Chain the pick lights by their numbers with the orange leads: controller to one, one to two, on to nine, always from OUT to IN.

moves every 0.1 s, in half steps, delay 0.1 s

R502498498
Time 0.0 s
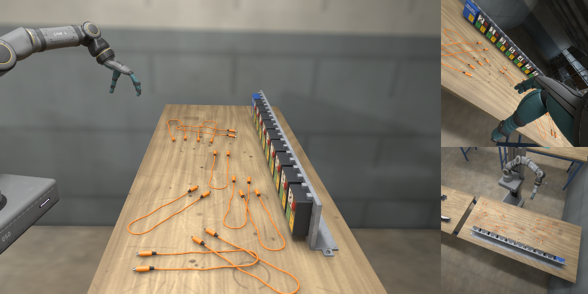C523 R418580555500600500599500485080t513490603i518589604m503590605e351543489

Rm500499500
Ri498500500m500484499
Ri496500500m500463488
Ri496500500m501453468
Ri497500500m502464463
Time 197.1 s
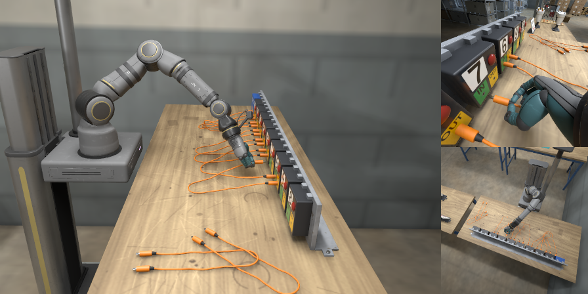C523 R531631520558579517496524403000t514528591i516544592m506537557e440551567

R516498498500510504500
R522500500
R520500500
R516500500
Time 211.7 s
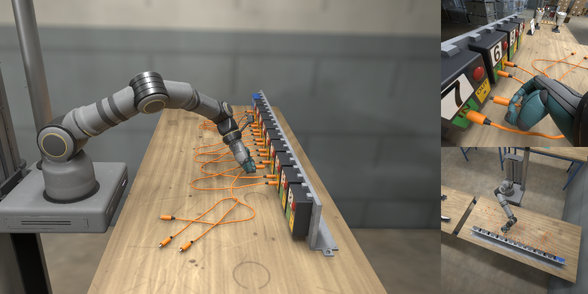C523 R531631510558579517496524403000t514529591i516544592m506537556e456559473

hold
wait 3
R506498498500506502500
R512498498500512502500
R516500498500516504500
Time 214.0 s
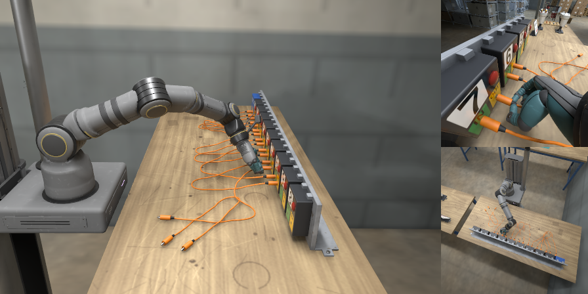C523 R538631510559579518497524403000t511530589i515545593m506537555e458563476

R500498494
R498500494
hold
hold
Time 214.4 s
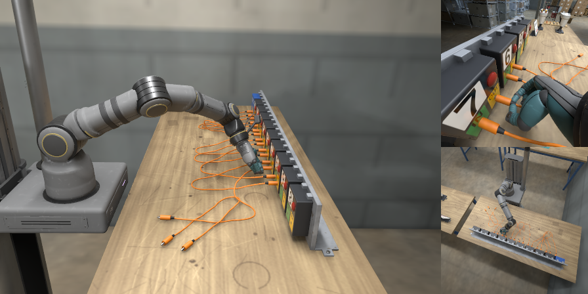C523 R537631510559579518497524403000t513529590i516545593m506537555e457562475

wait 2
R508498502t503506498i502492495m500500499
R514496504502498500500
R520498506m500501498
R524498506
Ri500491494
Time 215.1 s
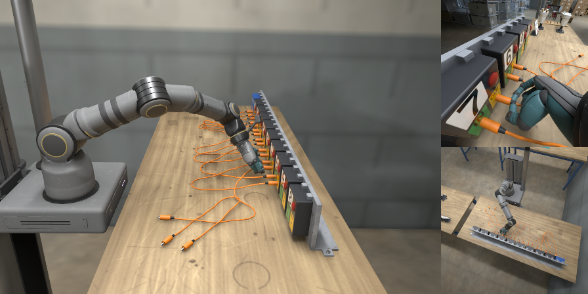C523 R538631510558579519498524403000t513530589i517545593m506538554e458563475

R518498504500500498500
R518496502
hold
R508494500
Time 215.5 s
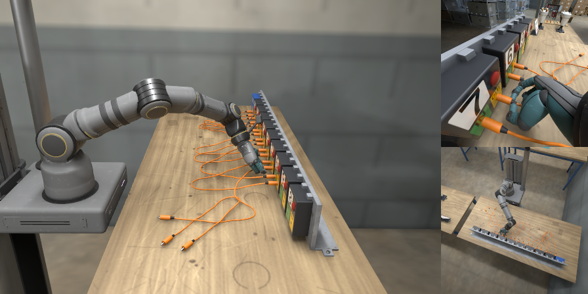C523 R539632510559579518497524403000t511531588i519547593m506538553e458564476

R498494498
R496496498
R498496498
hold
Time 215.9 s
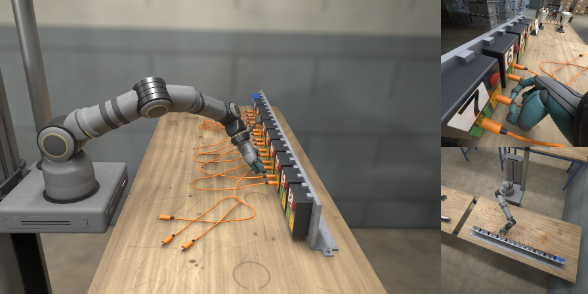C523 R538631510559579518498525403000t513530590i520546594m506538553e457562475

hold
hold
Rt502505498i497491494
R498492500t502497500i496501497m500499504
R484478498t501490502i497513499m500498506
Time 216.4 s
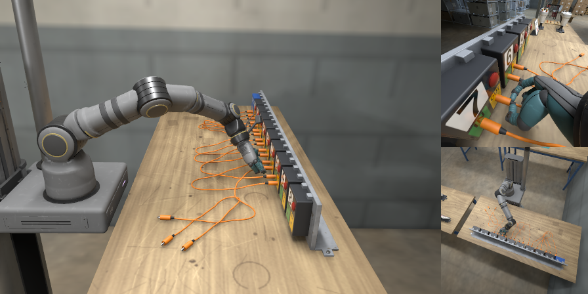C523 R538631510559579518498525403000t513529590i516545593m506538553e457562475

R464460498t501487502i498518499m500499505
R430440496t500488502i498516500m499500505
R400428496m499500504e448418464
R382420497t500497499i500503500e432410462
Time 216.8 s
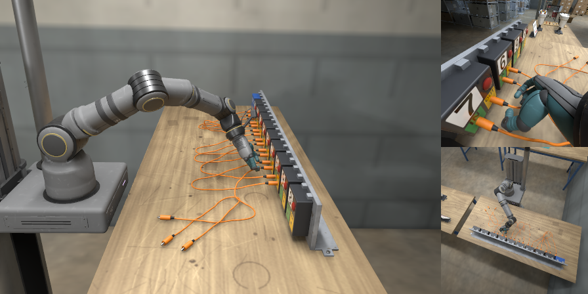C523 R530624510559578519498525403020t514517592i514562592m505536560e452552471

R378420495e422414468
R398434495
R424452496
R456472498
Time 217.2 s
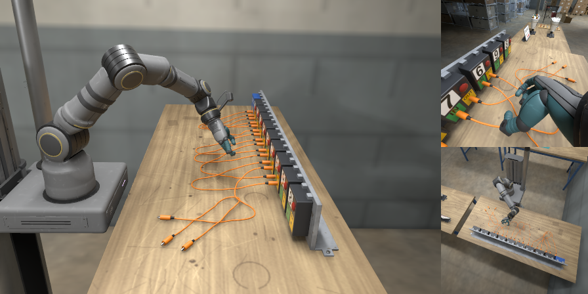C523 R511611509560578519498525403022t514515591i514564592m505536562e439539466

hold
hold
hold
hold
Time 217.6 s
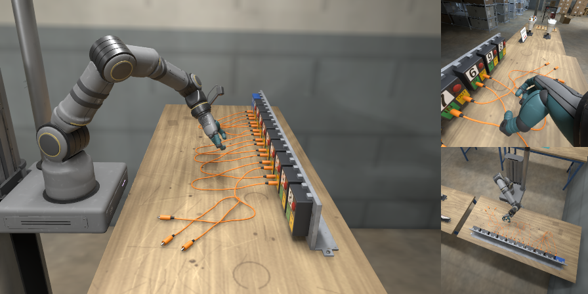C523 R507608509559579519498524403022t514515591i514564592m505536562e437537466

R502500498
R508500500500494500500
R520498504500484496500
R534496508498472494500
R548494512496460490500
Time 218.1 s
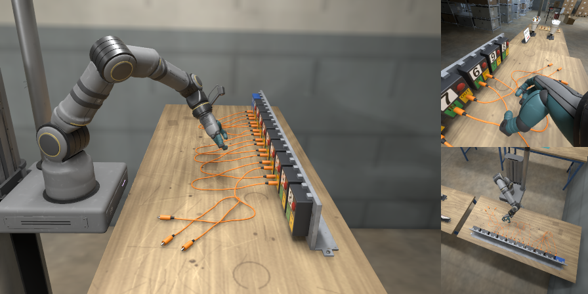C523 R510608510559578523506524403022t514515591i514564592m505536562e437537465

R560492516494446488500e494496492
R566490522490432484500e492494490
R564486528482418482500e490492488
R558486532474406478500e490494484
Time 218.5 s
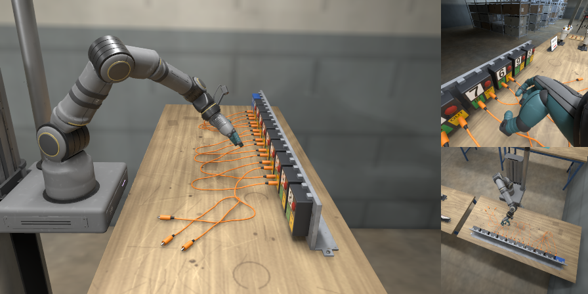C523 R520607515553575540544516412022t514515591i514564592m505536562e436537464

R548488534466398478500e490496484
R536496534462390478500e492498482
R520508534462386478500e498502480
R508520526466386480500
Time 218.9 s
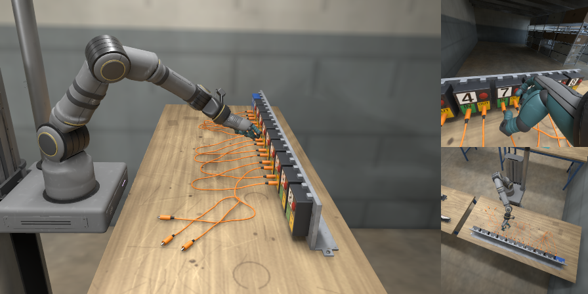C523 R527606521532580551589492456022t514515591i514564592m505536562e435537461

R504528508474392482500
R514524468482404484500
R528514414486418484500
R533506356488432486500
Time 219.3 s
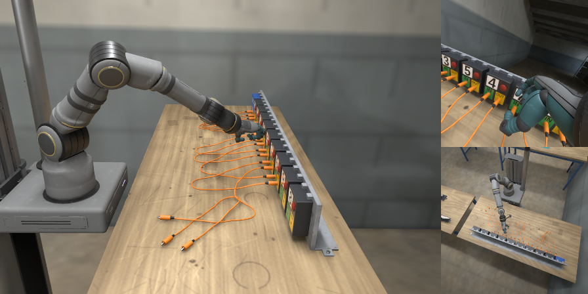C523 R529610518510585552596479516022t514515591i514564592m505536562e438540454

R525508308488444488500
R505512278486452494500
R477520266482458500500
R447526268480462506500
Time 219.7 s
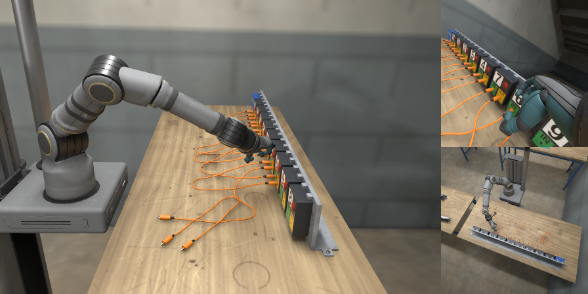C523 R530612481499589545585477548022t514515591i514564592m505536562e439546442

R423528278482466512500
R407526296484468518500
R399522318486472522500
R399516344488478524500
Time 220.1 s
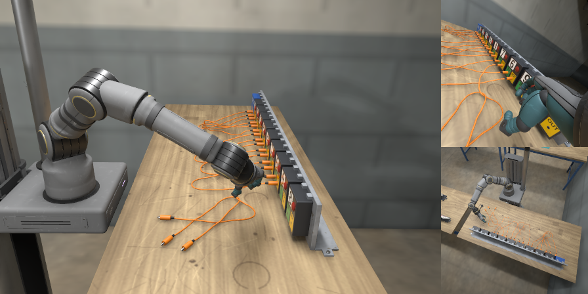C523 R515617443483593534575490565022t514515591i514564592m505536562e436551432

R405510372490484522500
R420506402494488520500
R438502430496490516500
R462502458
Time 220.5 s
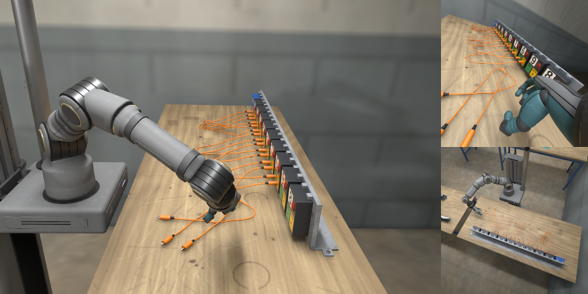C523 R499619423470591528570501572022t514515591i514564592m505536562e433554427

R482500480
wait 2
R500500502
hold
R500502502500500502500
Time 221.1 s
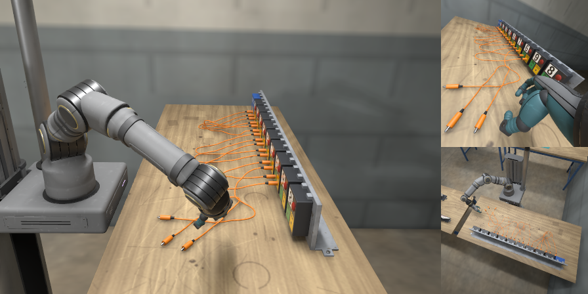C523 R497619421468591527569503573022t514515591i514564592m505536562e432554427

R502522502506500508500
R502548502512500516500
R502566502518500520500
R502566502518500520500
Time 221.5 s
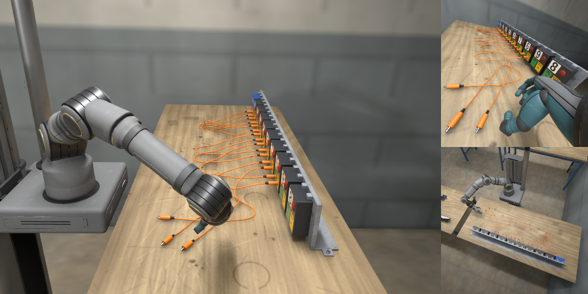C523 R497625421461586532568504573022t514515591i514564592m505536562e436561425

R500546500512500514500
R500524500
hold
hold
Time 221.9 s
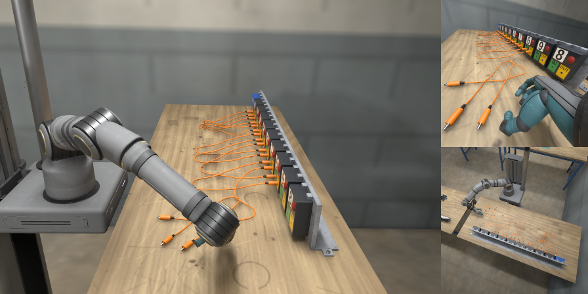C523 R496631421455582537568504573022t514515591i514564592m505536562e439568423

hold
hold
hold
R500498502
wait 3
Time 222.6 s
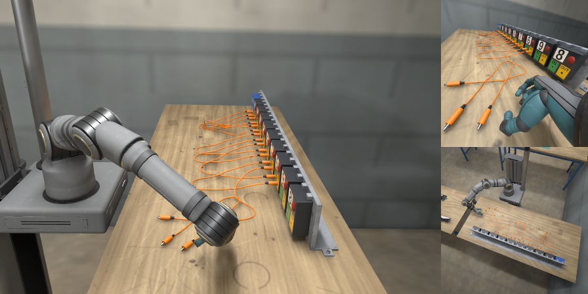C523 R496631422456582537568504573022t514515591i514564592m505536562e439568423

R496484508500494500500
R488472520500484500500
R470468550500462500500
R452476578502440500500
R438482598502426500500
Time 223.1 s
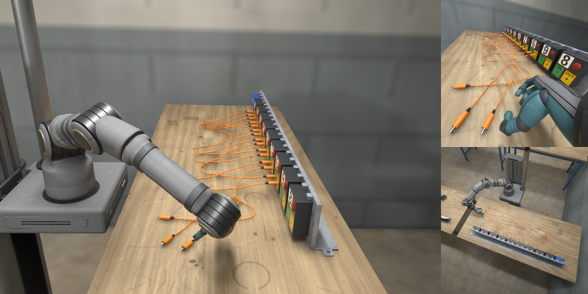C523 R493627427451582530557504582022t514515591i514564592m505536562e439562426

R435490604502424500500
R436506596500436500500
R444522584500452500500
R456530564500470502500
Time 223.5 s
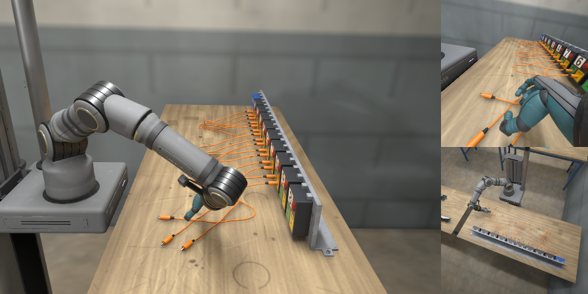C523 R482627443443582507518504598022t514515591i514564592m505536562e439553433

R470528544
R484518524500494500500
R494508512
hold
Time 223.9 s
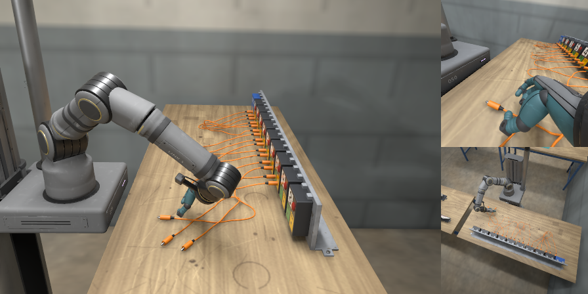C523 R476631451443582502508504600022t514515591i514564592m505536562e439552435

hold
hold
R494506498t500503500i500497500
R488514498t500505500i500495500
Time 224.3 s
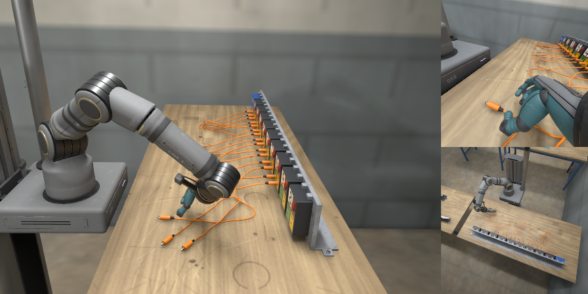C523 R476631451443582502508504600022t514516591i514563592m505536562e439552435

R482522498i500495500
R480528500i500495500
R480530500t500502500i500495500
R482530500502502500500i500495500
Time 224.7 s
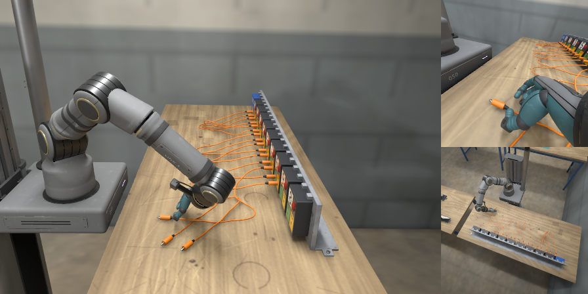C523 R473636451443582502508504600014t514520591i514557592m505536562e438552434

R490526498t501502500i501495500
R496522498t501503500i501495500
Rt501504500i501495500
R500506500t500504500i500495500
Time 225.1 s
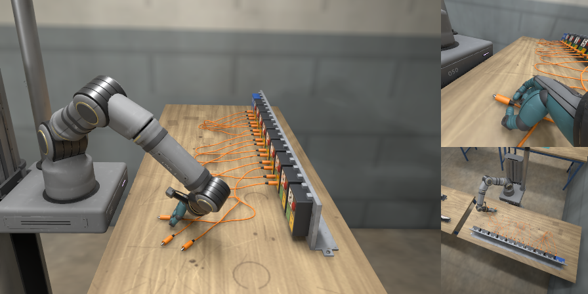C523 R471640451443582503509503600008t515523591i515552592m505536562e439554433

Ri500495500
Rt500503500i501494500
Rt500503500i501494500
Rt500503500i501494499
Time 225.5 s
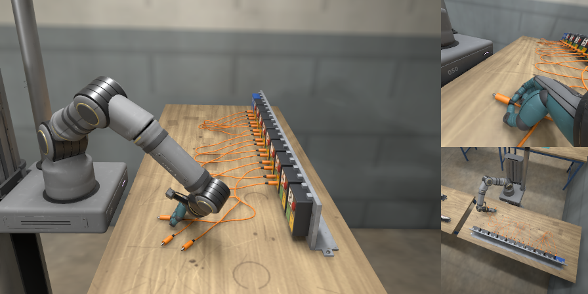C523 R471641451443582503509503600001t515527591i516545592m505536562e439554433

Rt500504499i501495498
Rt500502499i500497498
Rt500504498i500495497m500500498
R500496500m501500497
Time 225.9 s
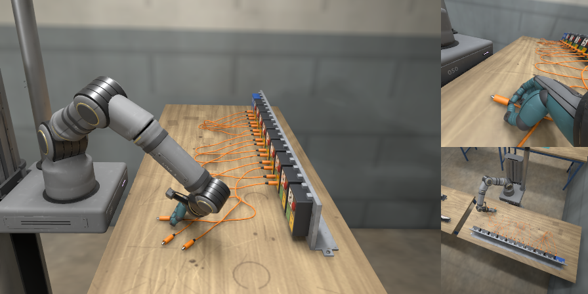C523 R471640451443582503509503600000t515528591i516543592m505536562e439554433

R500474500498506500500
R502450500498514500500t500504498m500500497
R508434498498538502500
R516434496498564504500
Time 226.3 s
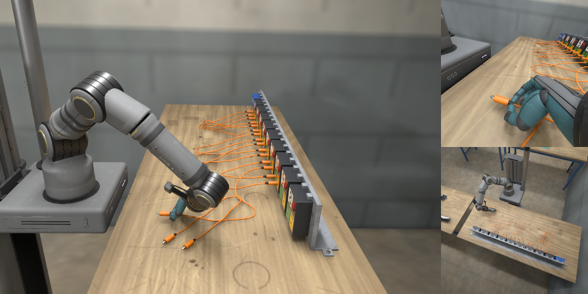C523 R472634451443582507518504598000t515528590i516543592m505536558e435549434

R530450492496582504500m500500498
R542470492496588504500
R550488490496588506500
R554496490498588506500m500501498
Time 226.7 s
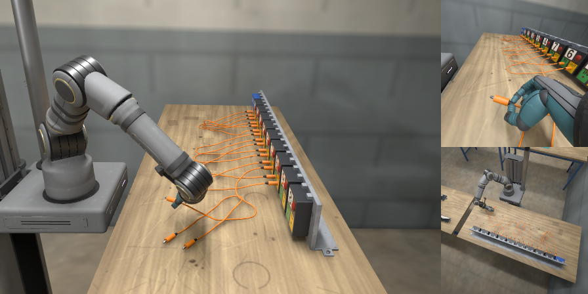C523 R479627450451581533564507576000t514528590i516543592m505536556e427543435

R556500490496588506500
R556502492496590504500
R556504492496590504500
R554504492496590504500
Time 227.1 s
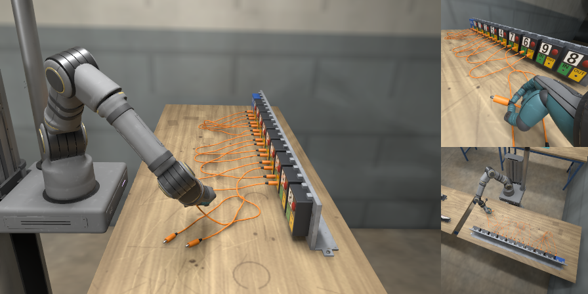C523 R489627450473580553594511531000t514528590i516543592m505537555e423538438

R554504494498588504500
R556502494500588506500
R556502494500588506500
R554502494502586504500
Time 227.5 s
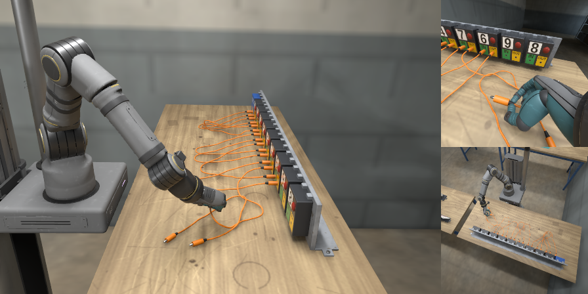C523 R500628449501580560596515478000t514528590i516543592m505537555e420534443

R544502496502574504500
R534502496502558502500
R530500496500548502500
R528502496502544502500
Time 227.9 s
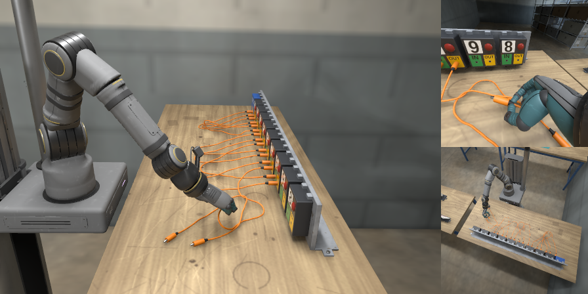C523 R508628448524580556580517442000t514528590i516543592m505537555e420533446

R528504498502544504500e522496534
R528504498502544504500e536492570
R530500498502546502500e542492596
R532496496502548500500
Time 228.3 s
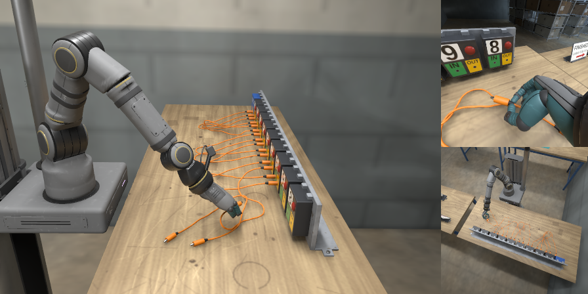C523 R513629447535580549561520423000t514528590i516543592m505537555e425532455

R534496496502550500500
R536496498502552502500
R540496498502554502500
R550500498502558502500
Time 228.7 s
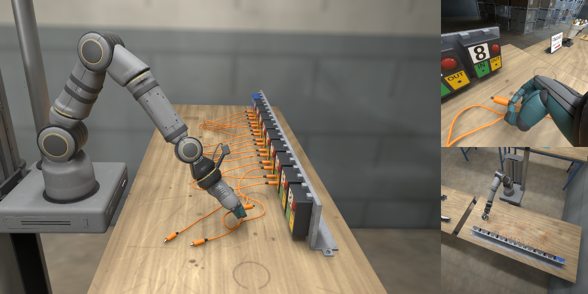C523 R519629446548580537534522409000t514528590i516543592m505537555e432534472

R562504498502562502500e552546574
R566510498502556500500e554548546
R562512498500544500500e550546520
R542512498500528500500e536532506
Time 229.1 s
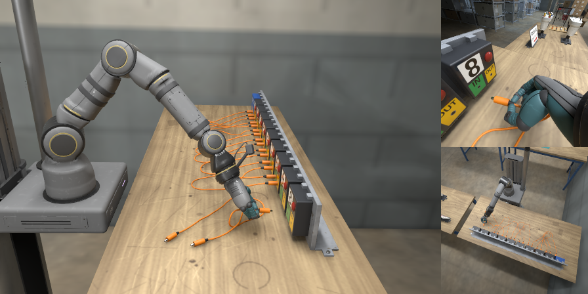C523 R530631446557580520502524403000t514528590i516543592m505537555e441542481

R522506498
hold
R502500498500500498500
hold
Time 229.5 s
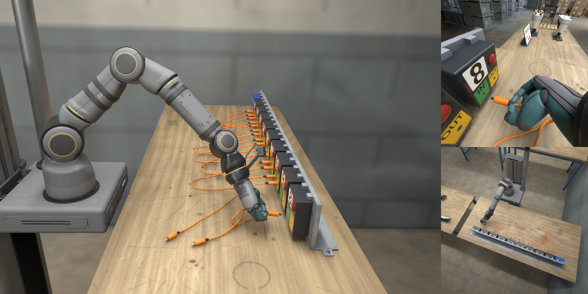C523 R533631445558580517496524403000t514528590i516543592m505537555e443544481

R500500500
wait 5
R500500498
hold
hold
R500500498
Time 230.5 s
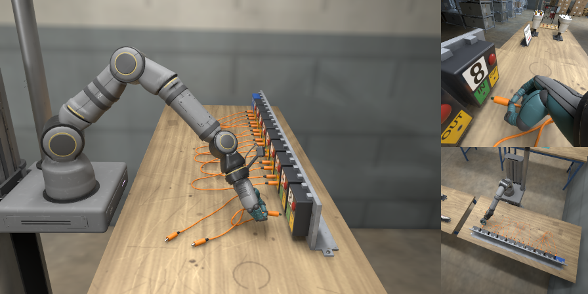C523 R533631445559579517496524403000t514528590i516543592m505537555e443544482

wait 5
R504500498500502494500
R510500498500504488500
R514500498500504482500
R516500500500502482500e504514522
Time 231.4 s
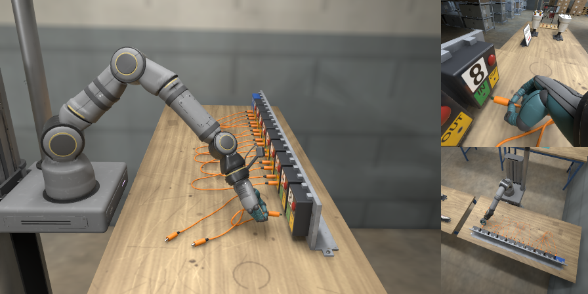C523 R534631445562577516496524403000t514528590i516543592m505537555e444545484

R516500500500502486500e506510512
R514500500
R514498500500500500500
R512500498500498504500
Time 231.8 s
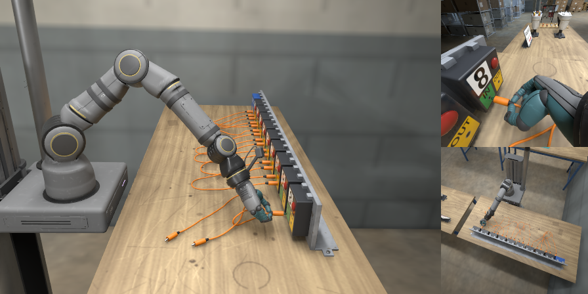C523 R537631445568572515496524403000t514528590i516543592m505537555e445547485

R510500498500496508500
R510498500500496510500
R514498502500496508500
R518500504e506502474
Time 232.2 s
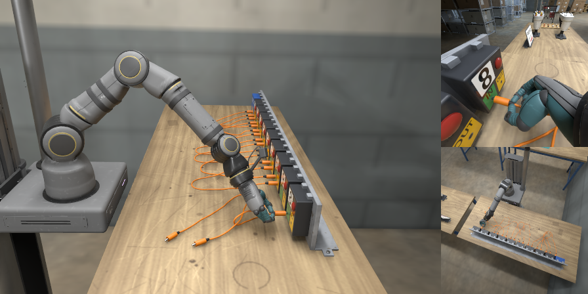C523 R538631445564575516497524403000t514528590i516543592m505537555e446546481

R522500506
R524500506
R520500506
hold
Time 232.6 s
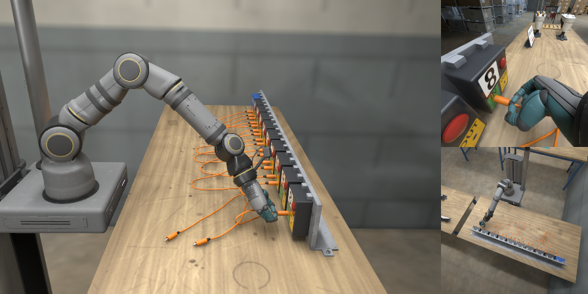C523 R540632445563576516497524403000t514528590i516543591m505537555e447547478

hold
R514500504
R508500502
R500498498
R498498498
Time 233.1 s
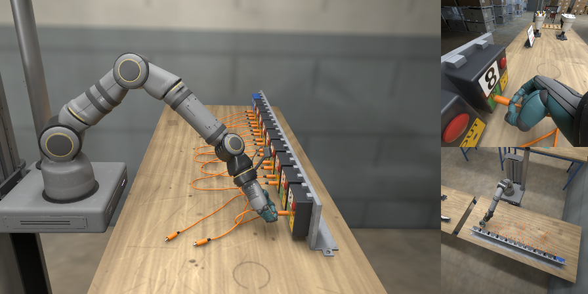C523 R540631445563576517497524403000t514528590i516543591m505537555e446547479

hold
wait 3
Rt501503499i501498498m500500501
R496496498t500497501i499507500m500499503
R484480498t500491500i498517500m500498504
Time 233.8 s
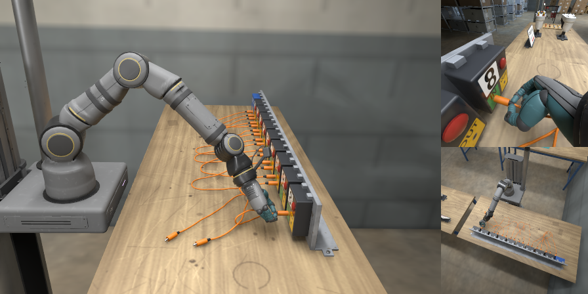C523 R539631445563576517498524403000t514528591i516544591m505537556e446546478

R466462498t499488501i497519500m500500506
R432442498t499489500i498514500m500500504
R402428496t499494500m500501504
R382420497
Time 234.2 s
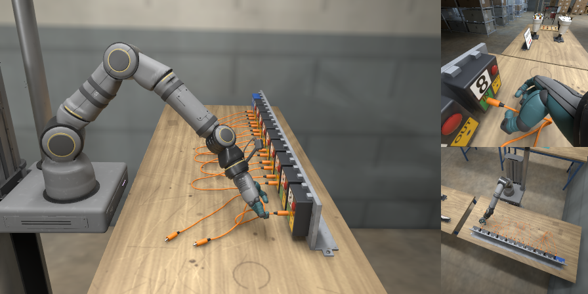C523 R529622445563575517498524403021t513516591i513563592m505536561e436537478

R380420497
R400436496
R426454496
R458476498
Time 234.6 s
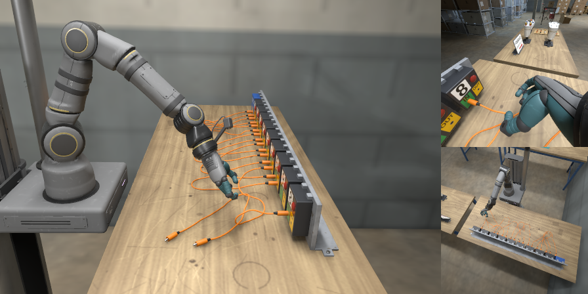C523 R511610444564575517498524403022t513515591i513563592m505537563e415527473

hold
hold
hold
hold
hold
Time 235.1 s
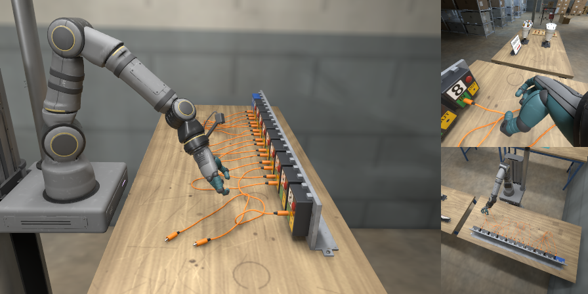C523 R508609444563576517498524403022t513515591i513563592m505537563e412526471

R502498500500498500500
R508498506498492500500
R520496516496480498500
R534494530490462496500
R546492546484442494500
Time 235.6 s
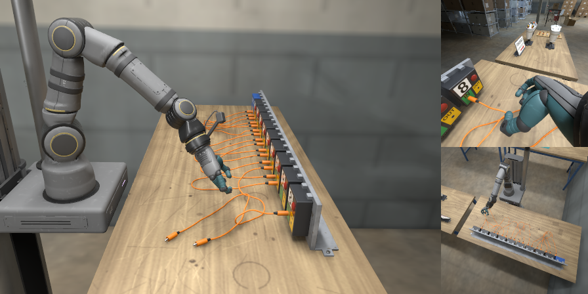C523 R511608447562575522509521403022t513515591i513563592m505537563e413526472

R554492564472420496500
R558492580460396498500
R552494592446376500500
R538502596434362500500
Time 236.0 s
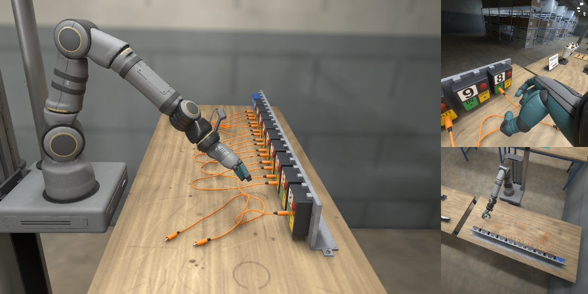C523 R520607461545582536562500422022t513515591i513563592m505537563e417527473

R518514596422350502500e532510496
R494530588416338504500e536512492
R466546572416330506500e538514490
R438560548418324510500e540518490
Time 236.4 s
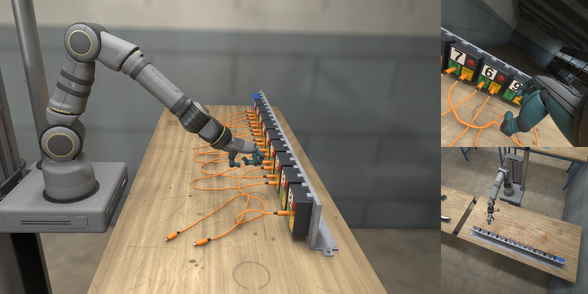C523 R520612476514597518598484511022t513515591i513563592m505537563e423529472

R414566520424320512500e540518488
R400564486432320518500e540520484
R392556453444324526500e540520482
R392544423454332534500e540522480
